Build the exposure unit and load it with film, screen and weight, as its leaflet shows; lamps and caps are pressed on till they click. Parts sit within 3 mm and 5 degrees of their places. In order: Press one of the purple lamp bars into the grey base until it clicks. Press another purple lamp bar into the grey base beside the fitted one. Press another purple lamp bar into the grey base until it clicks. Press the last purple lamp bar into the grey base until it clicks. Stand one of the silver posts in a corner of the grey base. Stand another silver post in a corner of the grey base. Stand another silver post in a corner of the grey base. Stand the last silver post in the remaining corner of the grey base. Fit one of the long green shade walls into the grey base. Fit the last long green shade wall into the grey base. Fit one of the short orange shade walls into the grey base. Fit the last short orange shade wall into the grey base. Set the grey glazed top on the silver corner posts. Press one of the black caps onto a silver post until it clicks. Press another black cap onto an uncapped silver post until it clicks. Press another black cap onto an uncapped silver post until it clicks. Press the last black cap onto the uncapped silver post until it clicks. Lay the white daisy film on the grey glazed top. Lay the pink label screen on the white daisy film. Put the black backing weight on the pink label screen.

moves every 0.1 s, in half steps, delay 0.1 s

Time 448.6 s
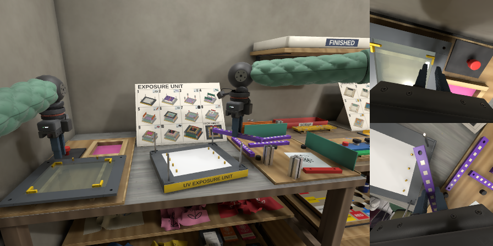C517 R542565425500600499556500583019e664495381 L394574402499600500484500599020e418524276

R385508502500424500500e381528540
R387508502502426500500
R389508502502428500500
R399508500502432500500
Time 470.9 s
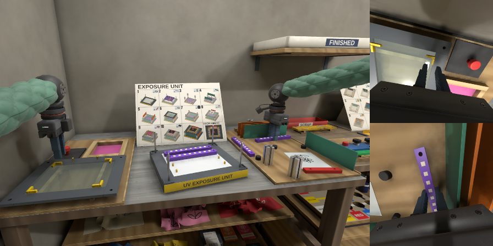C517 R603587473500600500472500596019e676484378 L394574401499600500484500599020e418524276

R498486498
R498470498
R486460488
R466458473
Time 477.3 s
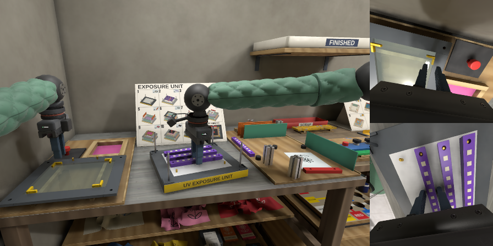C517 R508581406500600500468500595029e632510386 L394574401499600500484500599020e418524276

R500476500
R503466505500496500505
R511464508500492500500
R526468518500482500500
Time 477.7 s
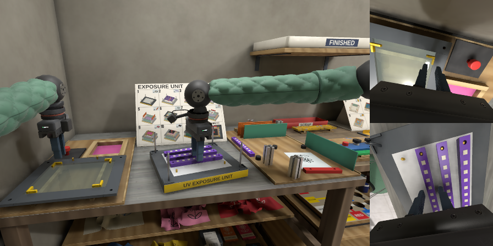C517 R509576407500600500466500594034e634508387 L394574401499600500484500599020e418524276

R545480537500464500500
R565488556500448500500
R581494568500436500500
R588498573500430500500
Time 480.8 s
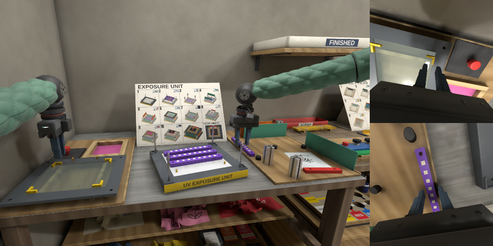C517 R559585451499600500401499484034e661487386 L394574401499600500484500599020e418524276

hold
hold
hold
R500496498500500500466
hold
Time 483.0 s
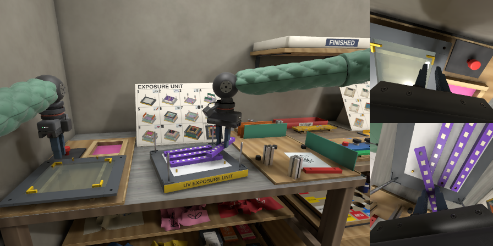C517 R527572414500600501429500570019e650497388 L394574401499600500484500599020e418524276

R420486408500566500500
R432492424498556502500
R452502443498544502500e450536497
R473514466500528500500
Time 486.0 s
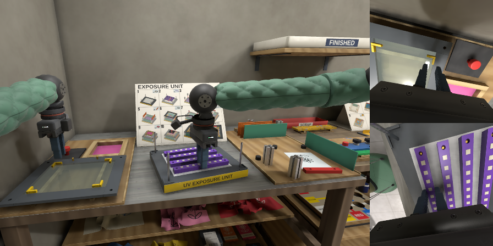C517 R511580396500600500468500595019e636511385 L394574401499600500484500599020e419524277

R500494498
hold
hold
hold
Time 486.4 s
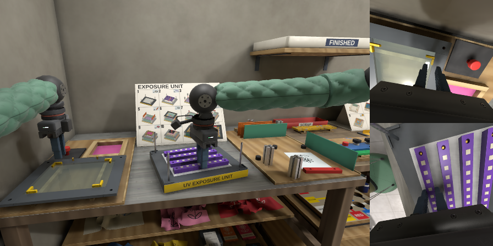C517 R511580396500600500468500595019e637511385 L394574402499600500484500599020e418524276

R500494498500500500510
hold
hold
hold
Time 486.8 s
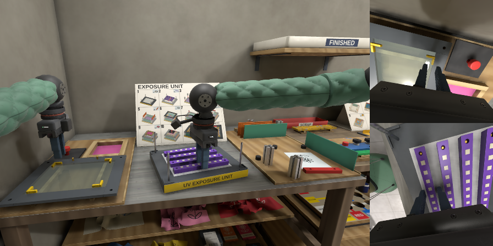C517 R511580396500600500468500595029e637511385 L394574401499600500484500599020e418524276

R500494498
R498482498
R498464498
R501436496
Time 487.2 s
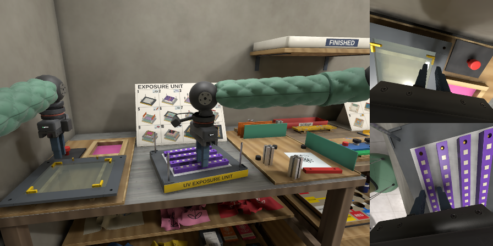C517 R511578396500600500468500595029e637510385 L394574401499600500484500599020e418524276

R507412497500500500511
R522412503500502500500
R543428510500504500500
R574458519500508500500
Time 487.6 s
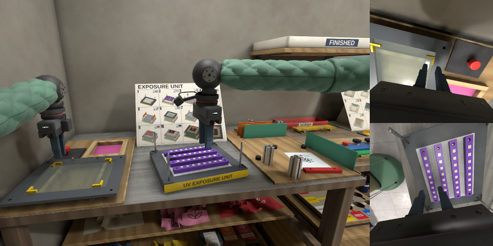C517 R516560397500600500469500595040e643502388 L394574401499600500484500599020e418524276

R601478527500512500500
R615492529500514498500
R615498529500514500500e590448477
R619498529500514500500
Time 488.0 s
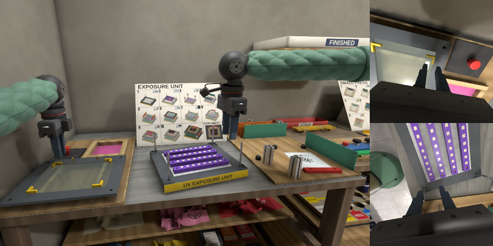C517 R536557403500600500477500597040e658495384 L394574401499600500484500599020e418524276

R619498531500514500500
R615498529500512498500
R605504527500512498500
R584522522500510500500
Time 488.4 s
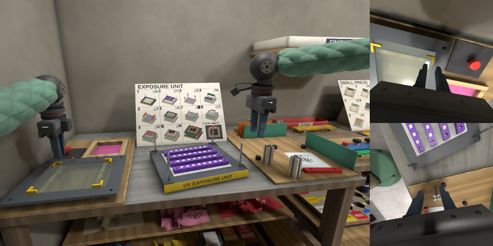C517 R561558410500600500487500599040e679482377 L394574401499600500484500599020e418524276

R555540512500506500500
R527544506
R508534501
R500518498
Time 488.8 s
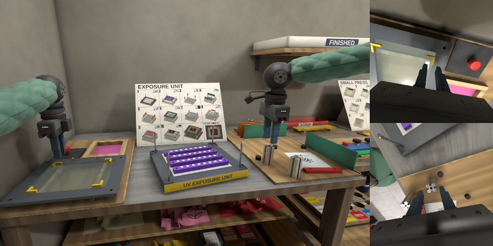C517 R572566413500600500491500600040e687477372 L394574401499600500484500599020e418524276

hold
hold
hold
hold
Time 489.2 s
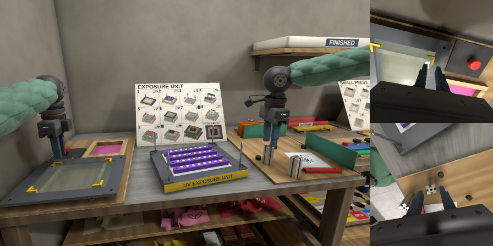C517 R572568413500600500491500600040e687478372 L394574401499600500484500599020e418524276

hold
R498510498
R499526496
R501544496
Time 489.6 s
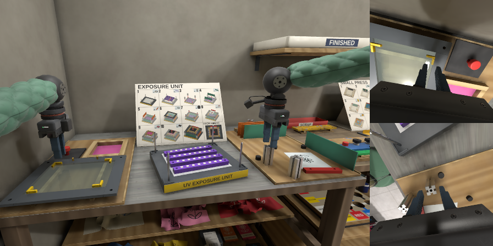C517 R572570413500600500491500600040e687478372 L394574401499600500484500599020e418524276

R500554498
R500546498
R501532496
R501512496
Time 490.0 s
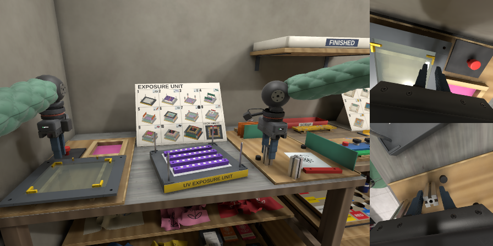C517 R572580413500600500491500600040e685483372 L394574401499600500484500599020e418524276

hold
hold
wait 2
R500496498500502500460
hold
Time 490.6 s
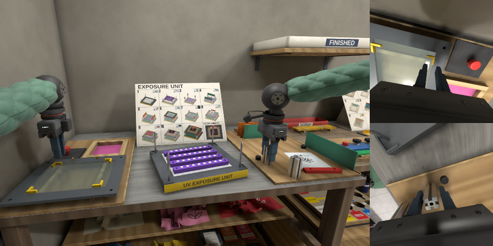C517 R572581413500600500491500600040e684484372 L394574401499600500484500599020e418524276

R500498498500500500500
hold
hold
hold
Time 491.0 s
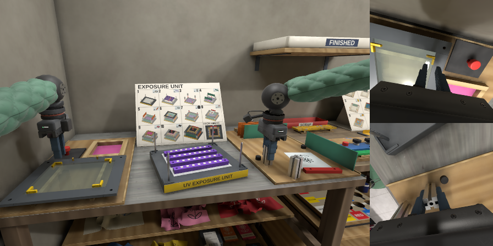C517 R572581413500600500491500600026e684484372 L394574401499600500484500599020e418524276

R498488498
R498472498
R487450490500498500500
R467430479500492500500
R442418467500486500500
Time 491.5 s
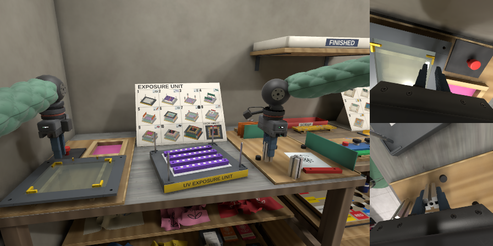C517 R571576412500600500491500600026e685482372 L394574402499600500484500599020e418524276

R423416457500482500500e455512532
R414416451500480500500
R416420452500480500500
R427434457500482500500
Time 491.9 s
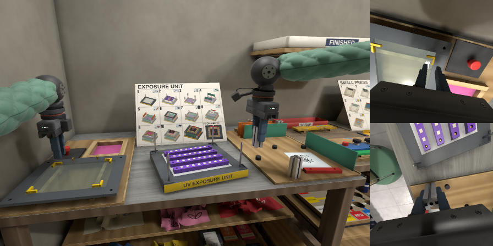C517 R556559404500600500478500598026e678483377 L394574401499600500484500599020e418524276

R442454465500486500500
R463482477500492500500
R482508487
R493516493
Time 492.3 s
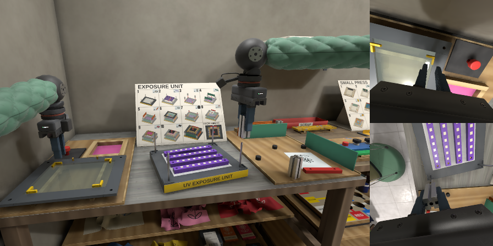C517 R544550397500600500468500595026e669487382 L394574402499600500484500599020e418524276

R499510496
R500500498
hold
hold
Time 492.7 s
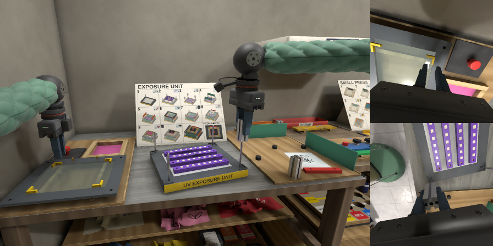C517 R543552397500600500468500595026e668489382 L394574401499600500484500599020e418524276

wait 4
R500502498
R500508498
R499514496
R499514496
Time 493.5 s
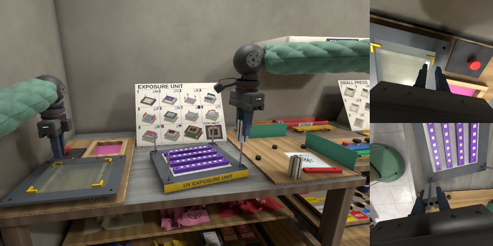C517 R543554397500600500468500595026e668489382 L394574401499600500484500599020e418524276

R500508498
hold
hold
hold
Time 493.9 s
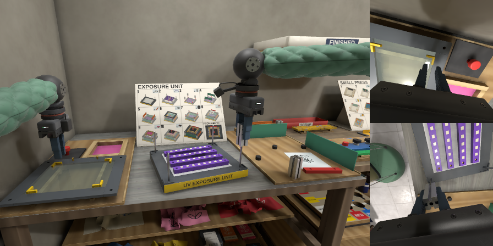C517 R543556397500600500468500595026e668490381 L394574401499600500484500599020e418524276

R500510498
R501526496
R501546496
R500562498
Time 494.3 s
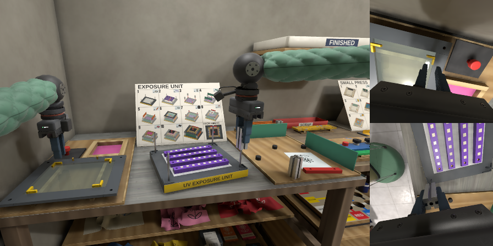C517 R543560397500600500468500595026e668491381 L394574401499600500484500599020e418524276

R500566498
R500556498
R501540496
R500522498
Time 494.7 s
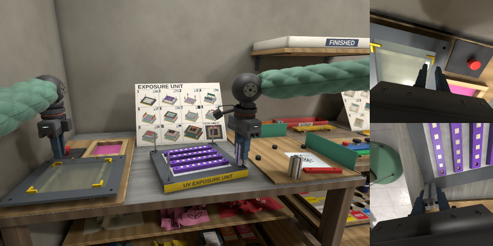C517 R543575397500600500468500595026e666497379 L394574401499600500484500599020e418524276

R500508498
hold
hold
R500496498
hold
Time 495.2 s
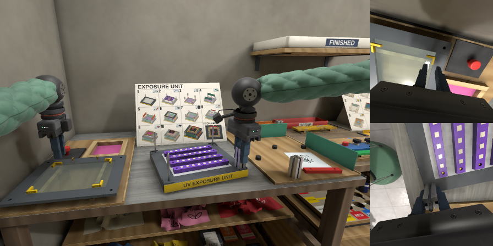C517 R543576397500600500468500595026e666497379 L394574401499600500484500599020e418524276

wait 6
R500496498500500500510
hold
hold
hold
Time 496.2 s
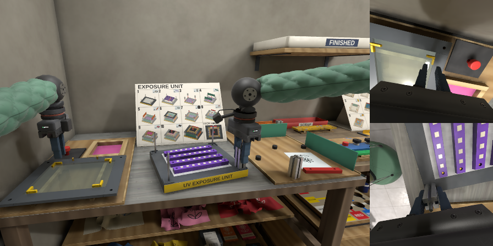C517 R543576397500600500468500595036e666497379 L394574401499600500484500599020e418524276

R499494496
R499482496
R501464496
R505434497
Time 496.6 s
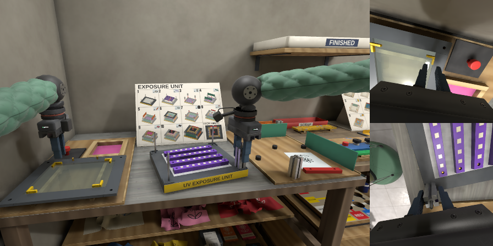C517 R543574397500600500468500595036e666497379 L394574401499600500484500599020e418524276

R511416495500498500504
R531424494500496500500
R558450488500494500500
R589480484500492500500
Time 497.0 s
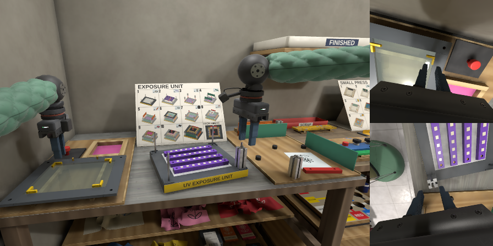C517 R548559396500600500466500594040e671490379 L394574401499600500484500599020e418524276

R612502482500490500500
R622512481500488500500
R616516480500488500500
R595522483500490498500
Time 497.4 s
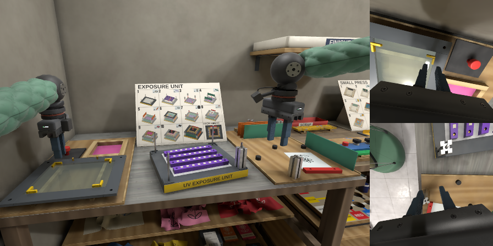C517 R571560393499600500459499591040e690475371 L394574401499600500484500599020e418524276

R568528488500492500500
R537532493500496500500
R515530496
R502516498
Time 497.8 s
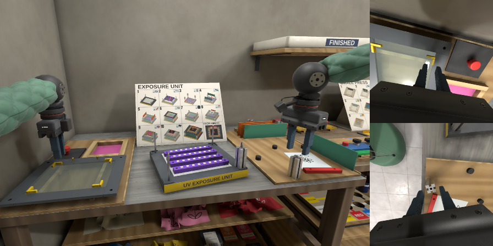C517 R584567391500600500455500589040e699465365 L394574401499600500484500599020e418524277

hold
hold
hold
hold
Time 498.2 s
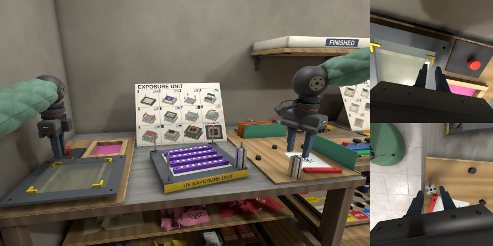C517 R584568391500600500455500589040e699465364 L394574401499600500484500599020e418524277

hold
R498500498
R498510498
R501526496
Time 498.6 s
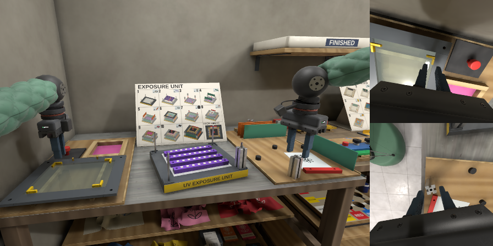C517 R584568391500600500455500589040e699465365 L394574401499600500484500599020e418524277

R501544496
R499554496
R498546498
R500530498
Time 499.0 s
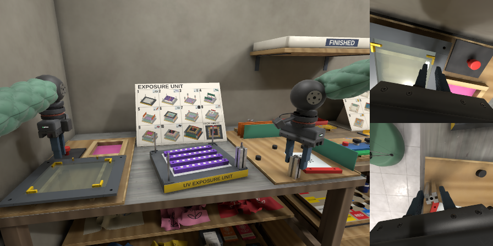C517 R584579391500600500455500589040e697470365 L394574401499600500484500599020e418524277

R499512496
hold
hold
hold
hold
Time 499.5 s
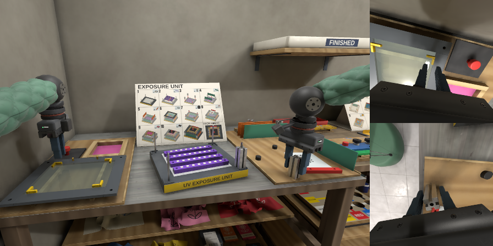C517 R584582391500600500455500589040e696473365 L394574401499600500484500599020e418524276

R500498500500500500460
hold
hold
hold
hold
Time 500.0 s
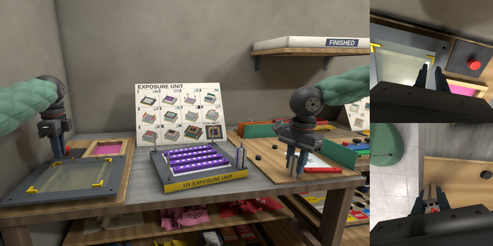C517 R584582391500600500455500589025e696473365 L394574401499600500484500599020e418524277

hold
R498488498
R498472498
R489458506
R473448522500502500500
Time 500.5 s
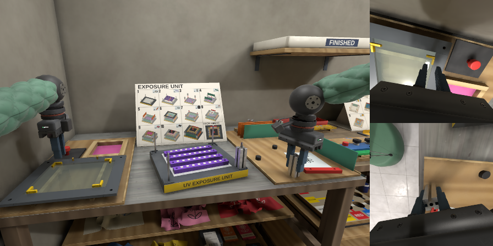C517 R584580391500600500455500589026e696472365 L394574401499600500484500599020e418524276

R447446543500504500500e461524531
R426448564500504500500
R416454577500506498500
R412456580500506500500
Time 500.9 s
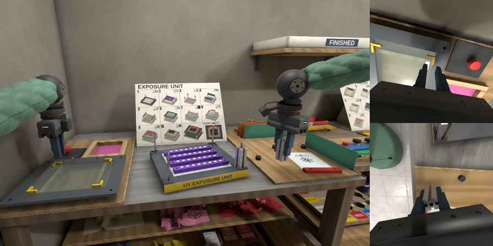C517 R574569400499600500457500590026e690475370 L394574401499600500484500599020e418524277

R410454580502506500500
R410452578502506500500
R410452578502506500500
R410452580502508500500e396530552
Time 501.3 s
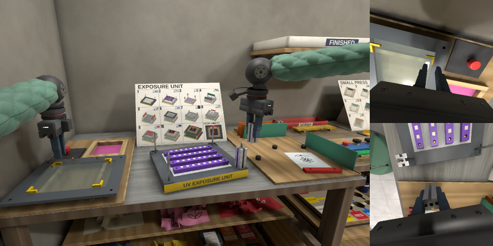C517 R555560418500600500461500592026e674485379 L394574402499600500484500599020e418524276

R412454578502508500500e392526549
R414456577500506500500e392522545
R426466566500504500500
R440478552502504500500
